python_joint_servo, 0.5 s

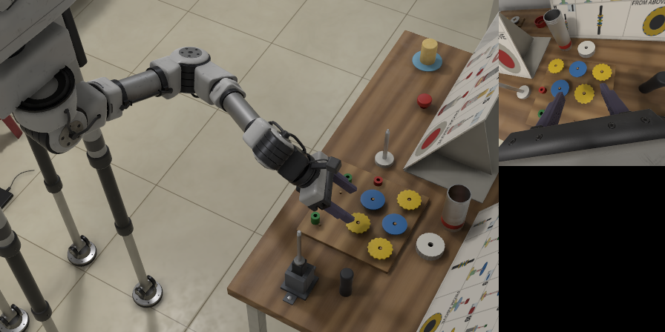R joints -86 72 84 115 140 77 -55, 768 286 100, 61 34 -72, 48 -88 -1, 66. Torso joints 613. Camera 1260 -591 1528, -40 46 -79, 80 60 -5
arm.servo_j([-1.493, 1.257, 1.458, 2.008, 2.444, 1.351, -0.962])
arm.gripper.move(0.066)
torso.move(0.613)

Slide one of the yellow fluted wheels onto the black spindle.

arm.servo_j([-1.446, 1.219, 1.492, 1.943, 2.569, 1.360, -1.060])
